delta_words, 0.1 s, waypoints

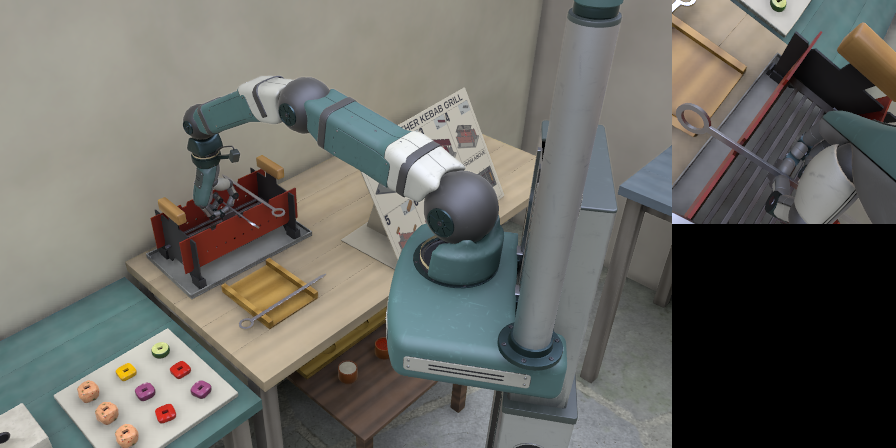R -272 928 1350, 50 80 34, -67 60 -44, 0, tips 17 37 106, 19 52 107, 7 44 67. Base. Camera 1042, -1 59 81, 100 2 0

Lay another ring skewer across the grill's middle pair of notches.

R right 0 tipaway 0 open 8t500489500i499513499m500500502 B500500500
